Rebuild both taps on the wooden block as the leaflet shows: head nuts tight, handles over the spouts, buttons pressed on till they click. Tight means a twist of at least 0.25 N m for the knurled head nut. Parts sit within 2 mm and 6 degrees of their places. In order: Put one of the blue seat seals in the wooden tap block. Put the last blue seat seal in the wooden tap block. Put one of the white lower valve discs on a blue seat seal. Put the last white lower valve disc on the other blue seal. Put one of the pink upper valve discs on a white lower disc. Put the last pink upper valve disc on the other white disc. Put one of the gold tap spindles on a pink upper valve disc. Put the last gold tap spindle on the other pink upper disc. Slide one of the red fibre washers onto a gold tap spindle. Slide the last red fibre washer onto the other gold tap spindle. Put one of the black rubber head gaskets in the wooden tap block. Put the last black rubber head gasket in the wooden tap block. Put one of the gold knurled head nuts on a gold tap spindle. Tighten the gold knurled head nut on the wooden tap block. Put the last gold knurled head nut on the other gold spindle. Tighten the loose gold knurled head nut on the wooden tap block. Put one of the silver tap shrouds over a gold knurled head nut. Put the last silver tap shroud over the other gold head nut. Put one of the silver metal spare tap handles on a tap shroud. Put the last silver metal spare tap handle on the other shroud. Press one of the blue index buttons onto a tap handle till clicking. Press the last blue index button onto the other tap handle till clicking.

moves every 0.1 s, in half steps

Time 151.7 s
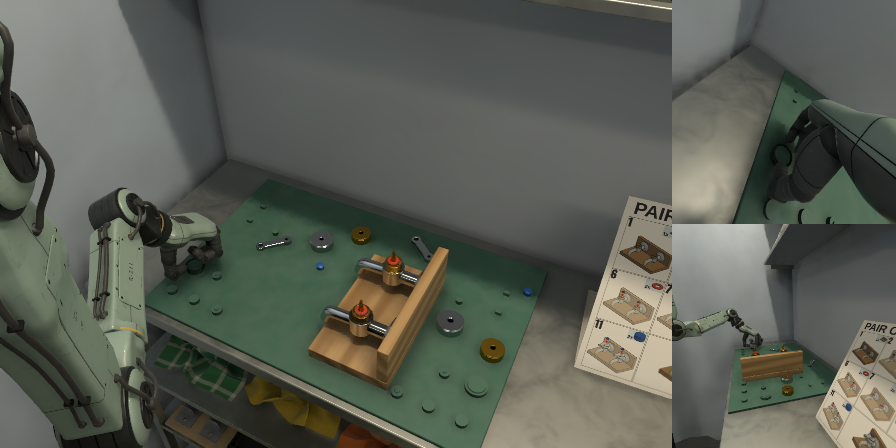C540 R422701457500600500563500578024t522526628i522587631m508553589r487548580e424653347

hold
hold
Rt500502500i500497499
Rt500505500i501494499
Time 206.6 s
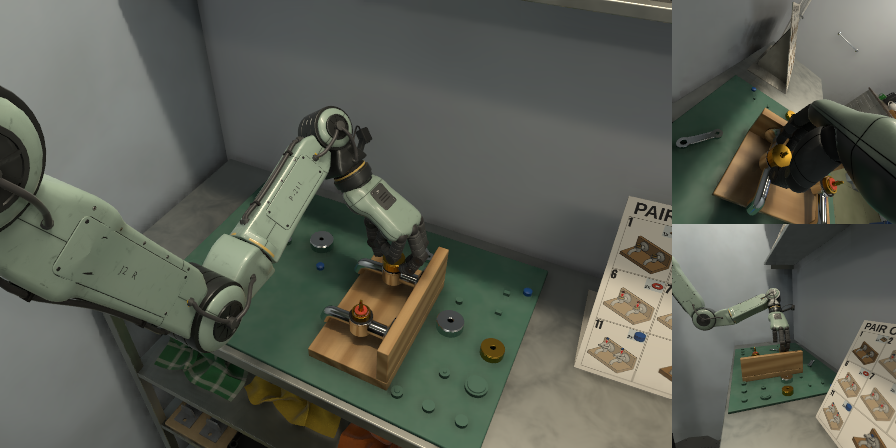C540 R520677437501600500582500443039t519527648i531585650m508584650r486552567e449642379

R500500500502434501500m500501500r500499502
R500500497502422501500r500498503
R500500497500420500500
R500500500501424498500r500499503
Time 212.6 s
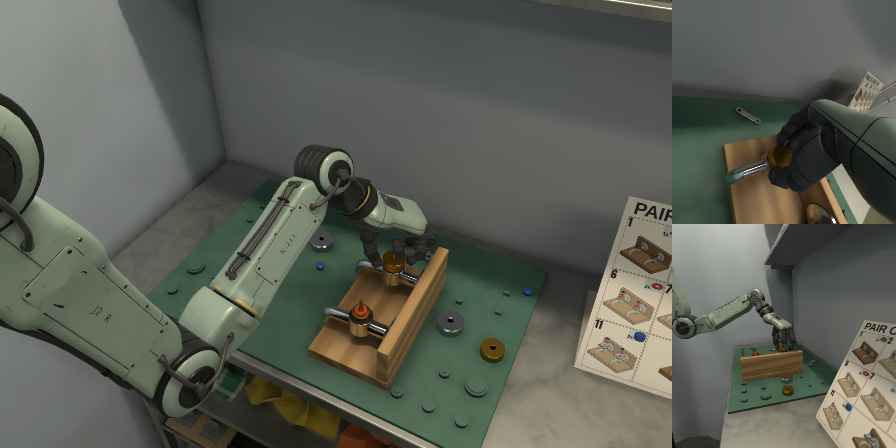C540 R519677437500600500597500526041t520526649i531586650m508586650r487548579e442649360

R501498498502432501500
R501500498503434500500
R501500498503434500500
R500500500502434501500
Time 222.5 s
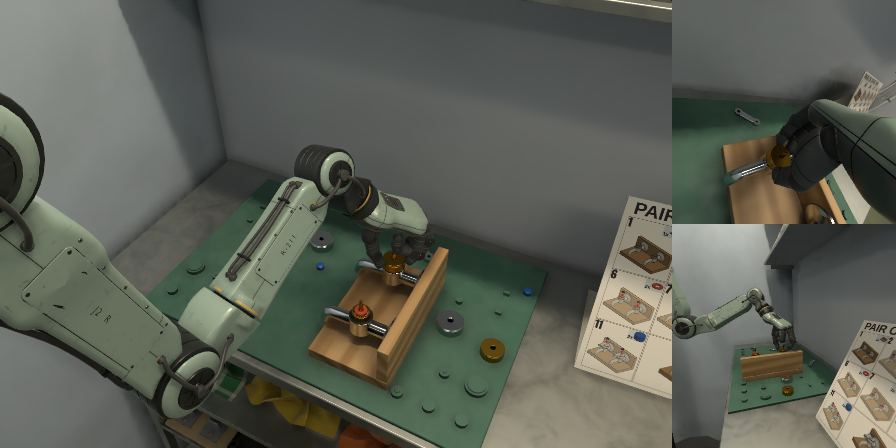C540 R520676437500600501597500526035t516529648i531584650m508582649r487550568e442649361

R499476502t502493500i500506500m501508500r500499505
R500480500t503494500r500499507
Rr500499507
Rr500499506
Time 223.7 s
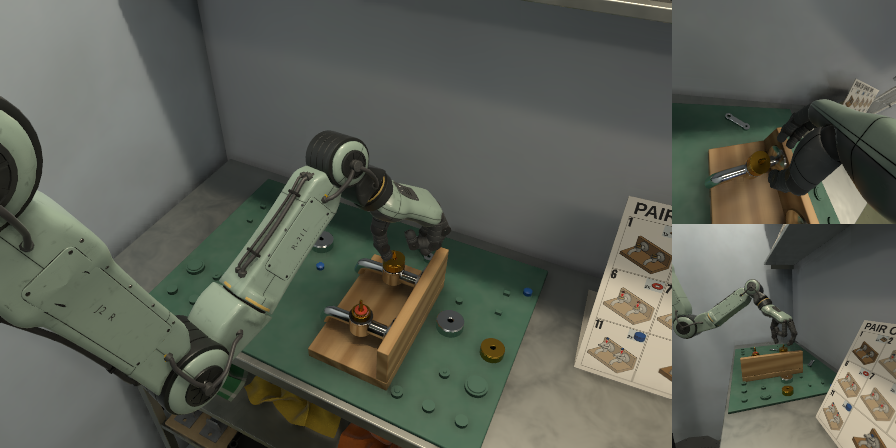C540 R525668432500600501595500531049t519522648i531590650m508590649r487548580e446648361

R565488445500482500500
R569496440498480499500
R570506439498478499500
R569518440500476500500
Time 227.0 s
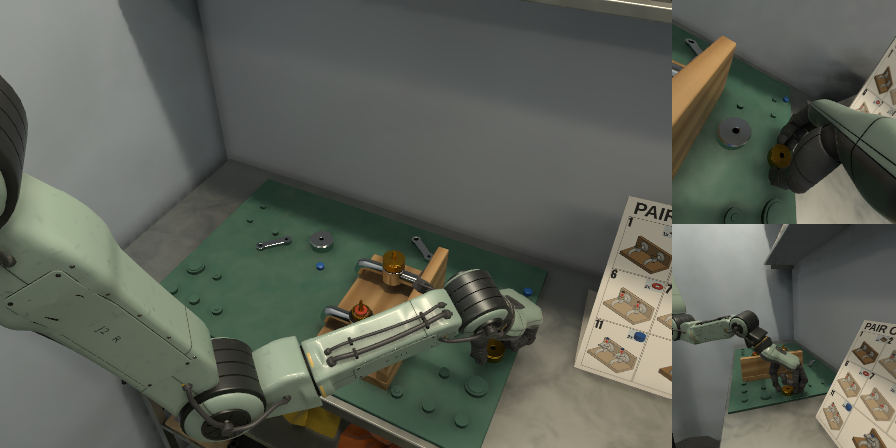C540 R560698402500600500575500566040t520526648i530585650m508585649r487548580e459646351

Rt500503500i500496500m500496500
Rt500503500i500496500m500496500
Ri500501500m500496500
Ri500499500m500499500
Rt501512498i499494499m499495498r500501497
R500498500t501517496i499491498m499493497r500500496
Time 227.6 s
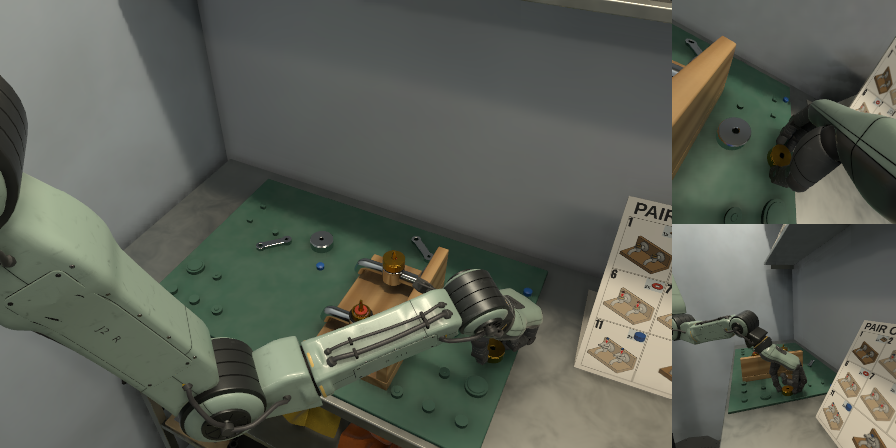C540 R560698402500600500575500566034t520529648i530582650m508582650r487548579e459646351

R500494500t501513497i500494498m500494498
R500490500t501515497i500492498m500493498r500500497
R500486500r500500497
R500484500t501516496i499491498m500492497r500500497
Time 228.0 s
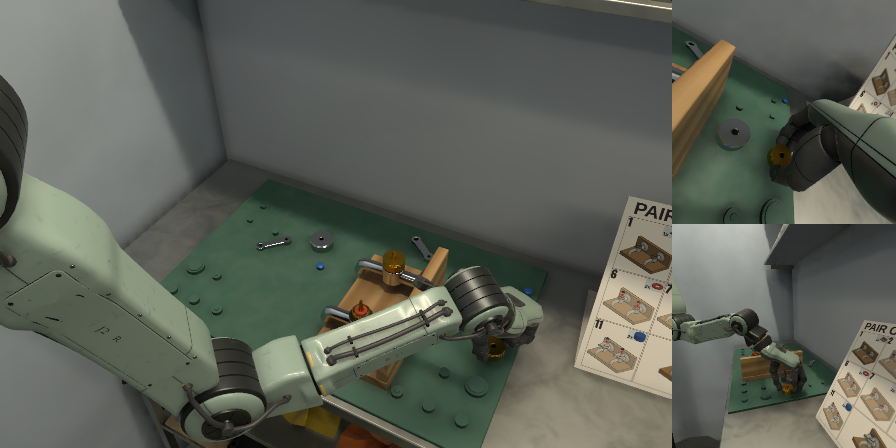C540 R560696402500600500575500566032t520530648i531582649m508581649r487549574e459646351

R500488500r500501497
R500494500t501519495i498490498m500490497r500501497
Rt502522495i498489498r500501497
Rt502524493i498488497m499488496r500501497
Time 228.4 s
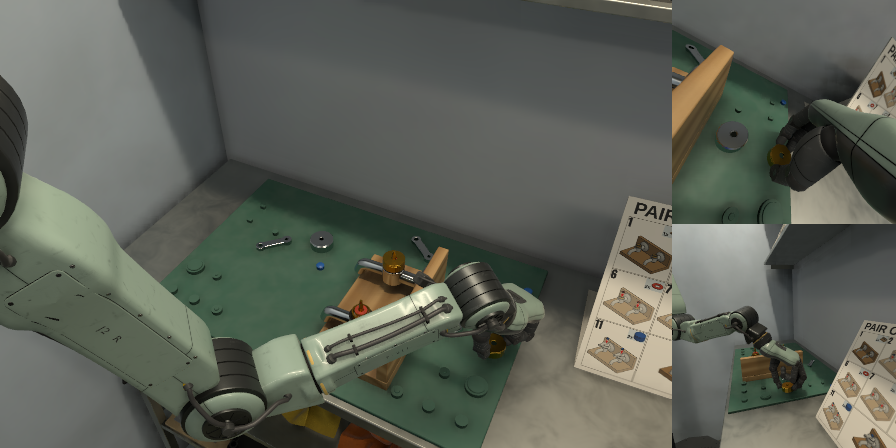C540 R560694402500600500575500566032t520530648i531581650m509581649r487550570e460646351

R500498500
R500490500r500501498
R499480502500498500500r500502499
R494466500500494500500
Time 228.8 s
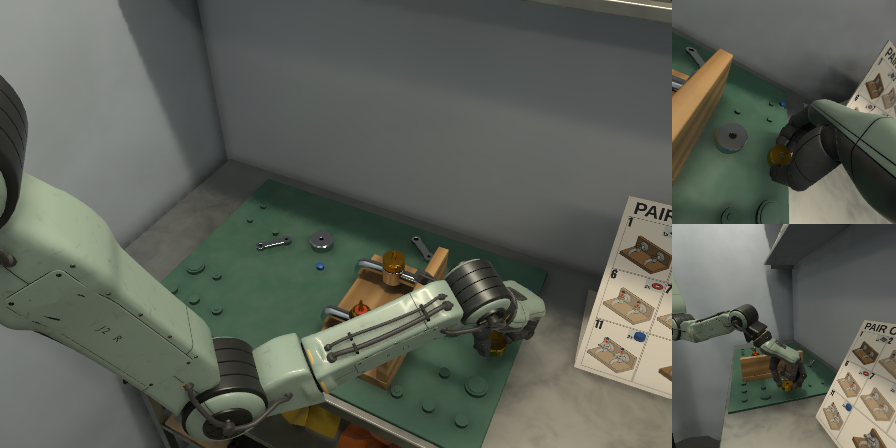C540 R560692402500600500575500566031t520530648i530581650m508580649r487551567e460646351

R486450501500488500500
R472440502500480500500
R456438505500472500500
R442442506500468500500
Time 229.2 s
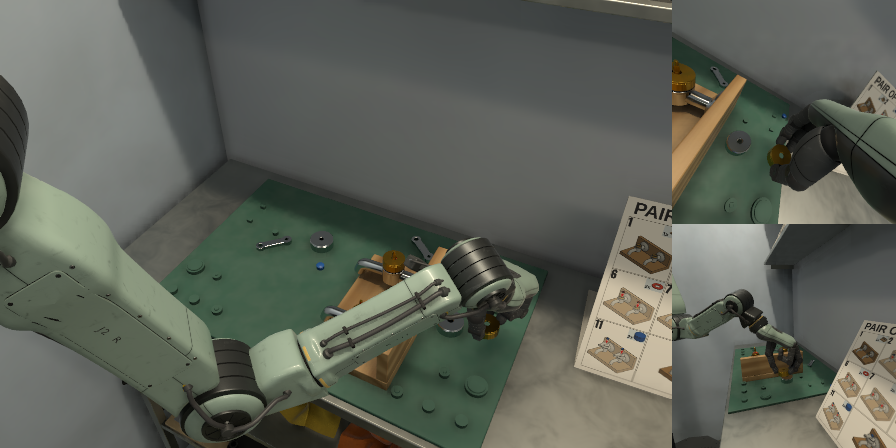C540 R554680403501600501565499576031t520531648i530581650m508580649r487552567e459646351

R435450508499466502500
R433460508499464502500
R431466507500462503500
R430472509500462503500
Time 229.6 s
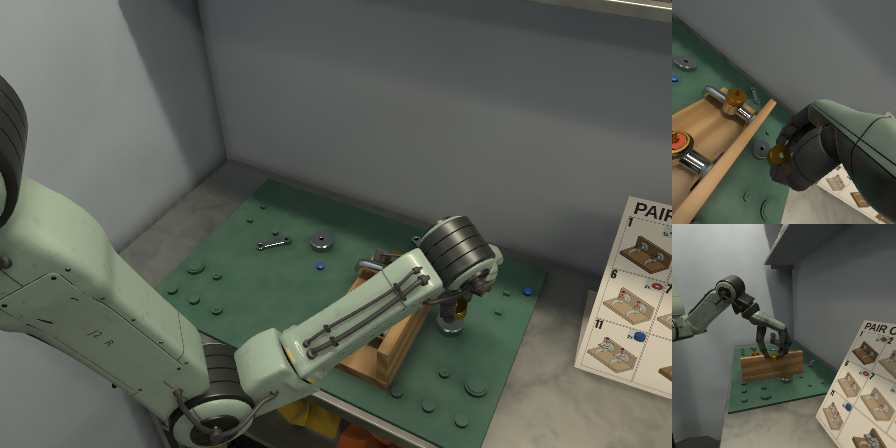C540 R539670405501600500542499591031t520531648i530581650m508580649r487552567e456648350

R427476509499464502500
R424478509499464502500
R421480509500464503500
R418488510499468504500
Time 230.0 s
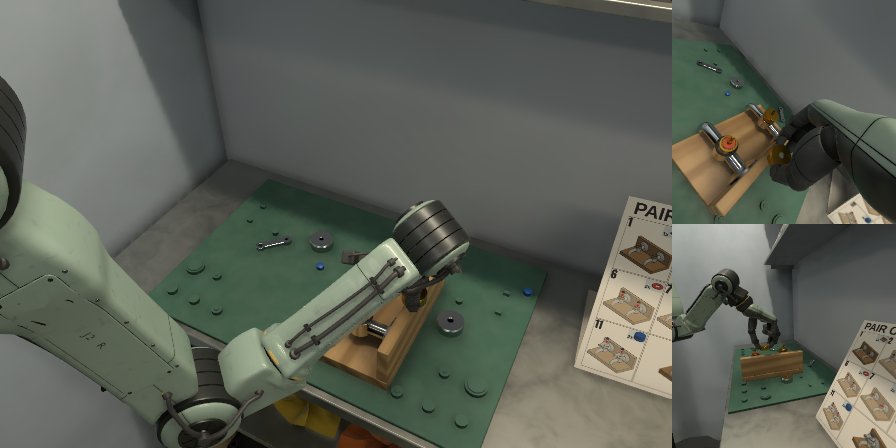C540 R523665406502600500516499599031t520531648i530581650m508580649r487552567e452649349

R420494508499472504500
R431500507500478503500
R442506506500486503500
R459510505500492503500
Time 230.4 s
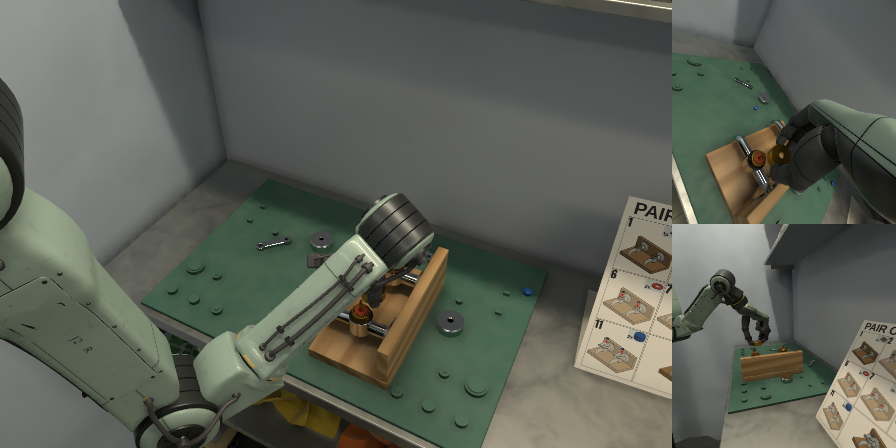C540 R508665408501600500499500600031t520531648i530581650m508580649r487552567e445651348

R473510504t500523493m500489496
R487508502
R497508500
hold
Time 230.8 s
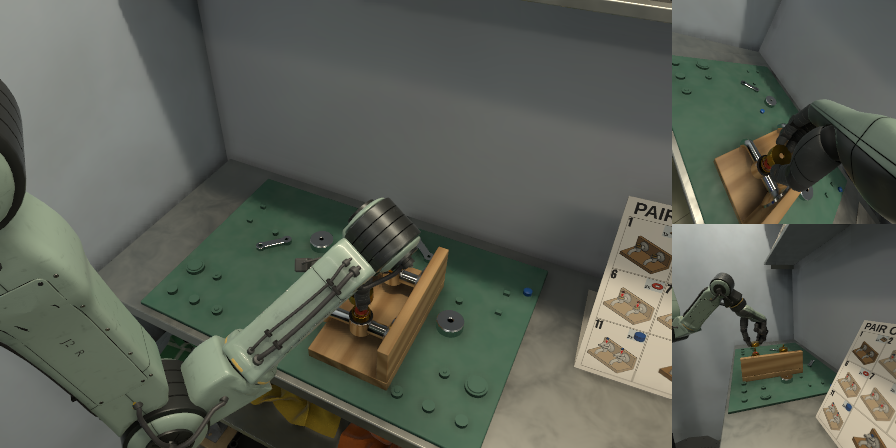C540 R504667409500600500498500600031t519530648i530581650m508580649r487552567e442651347

hold
hold
R500502500
R500508500
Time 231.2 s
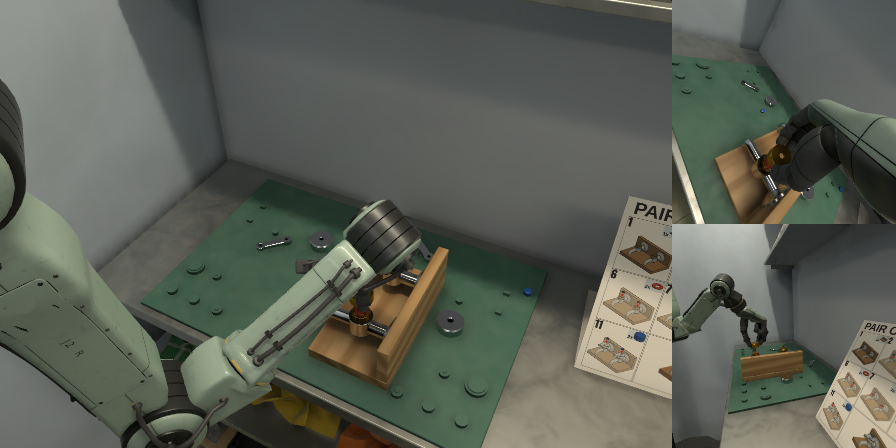C540 R504667409500600500498500600031t519530648i530581650m508580649r487552567e442651347

R500514500498500499500
R500516500
R499520502
R499522502
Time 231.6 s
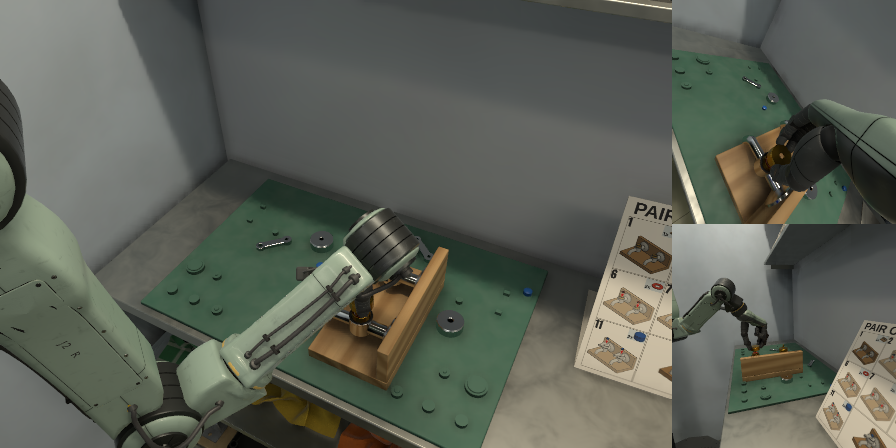C540 R504672409500600499498501600031t519530648i530581650m508580649r487552567e440652346

R500518500
R500512500t502523493
R500508500
R500506500
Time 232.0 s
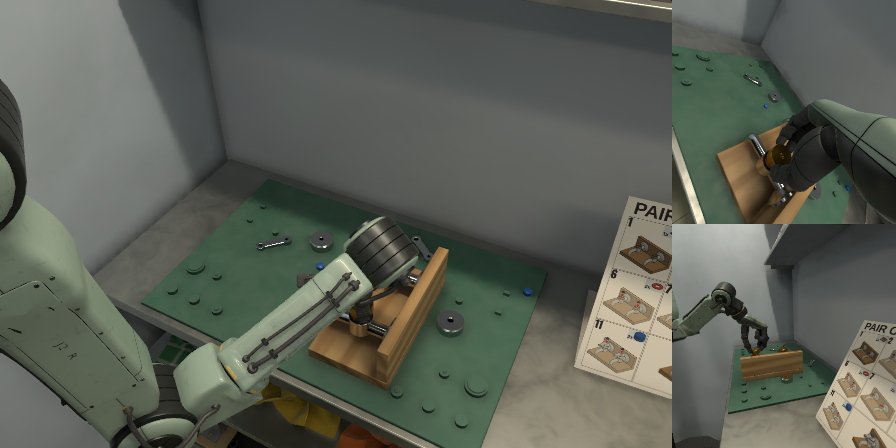C540 R504675409500600500498500600031t519530648i530581650m508580649r487552567e439652346

hold
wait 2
R498500499
R498500499503500500500
R500502500
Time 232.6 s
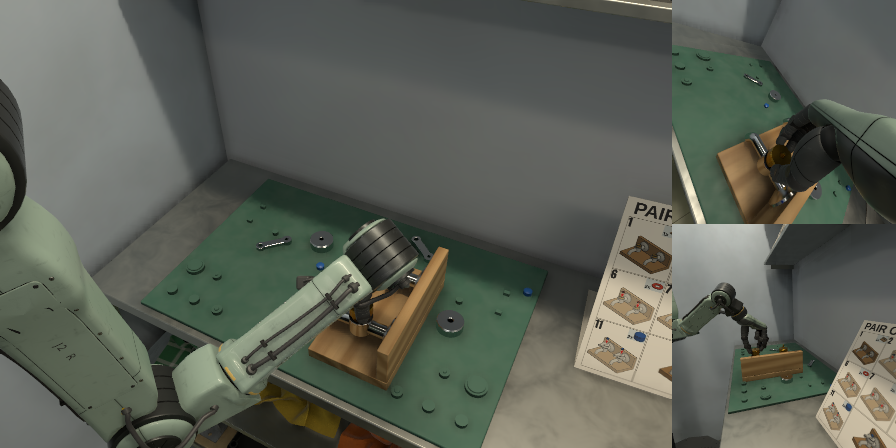C540 R504675409500600500498500600031t519530648i530581650m508580649r487552567e438652345

R500506500
R500506500
R500504500
R500504500t503524494i498487497
hold
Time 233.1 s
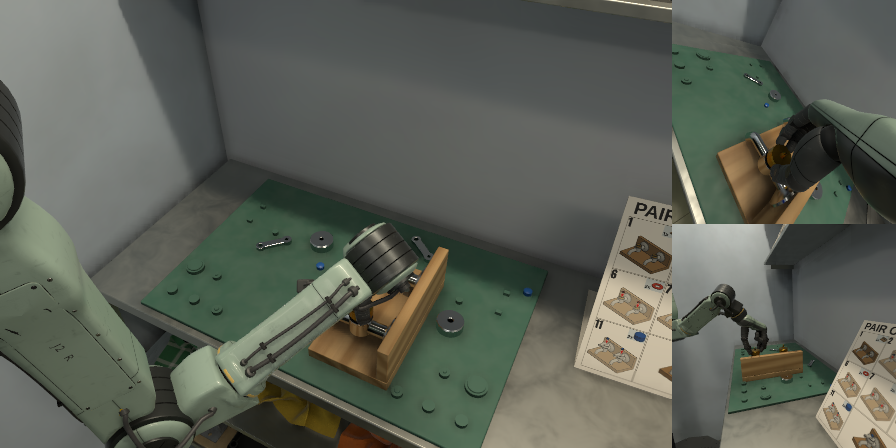C540 R504676409501600501498499600031t519530648i530581650m508580649r487552567e438652345

hold
R500504500500516500500t503519495i499489497m500491497
R500504500500534500500t502516497i499491498m500493498
R500504500500552500500t502514497i499492498m500494498
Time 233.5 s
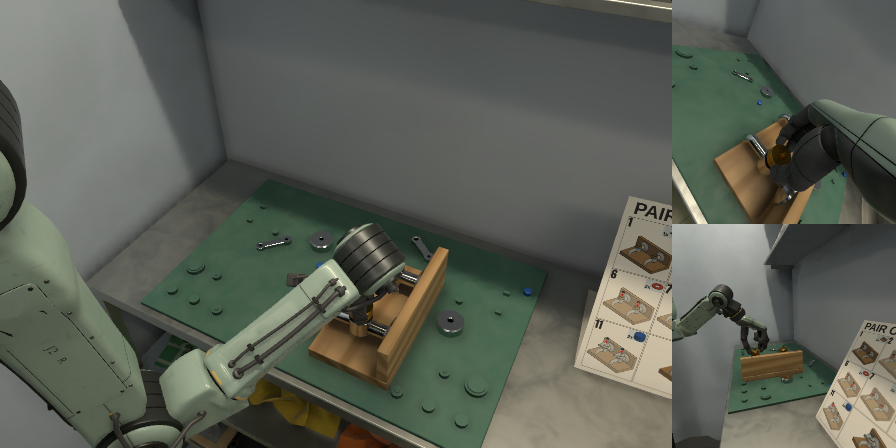C540 R504676409500600500515500599032t519530648i531581650m508581650r487552567e435652344

R500504500500568500500t502511497i499494498m500495498
R498504499500572500500t502511498
R498504499501570498500i499494499m500495499
R500504500501566498500t502513497i499492498m500494498
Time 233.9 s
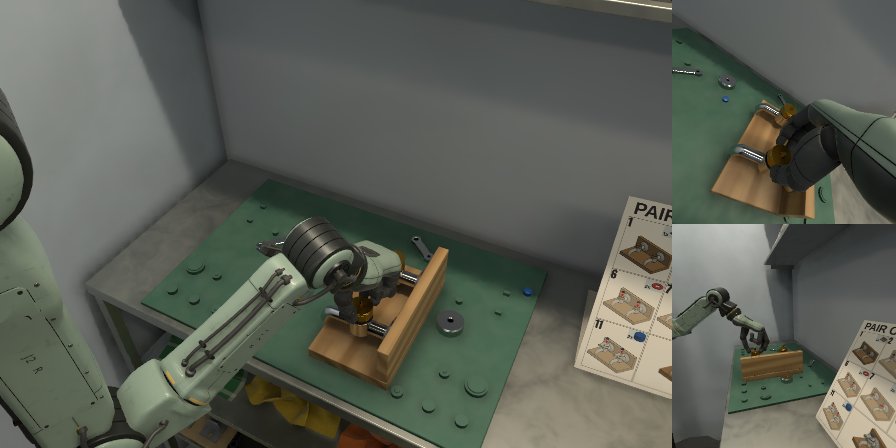C540 R504676408500600500563500577033t519530648i531582650m508581650r487552567e424653339

R499502502500564500500t502515497m500493498
R499504502498564499500
R500504500500564497500t503514497
R500502500501564498500
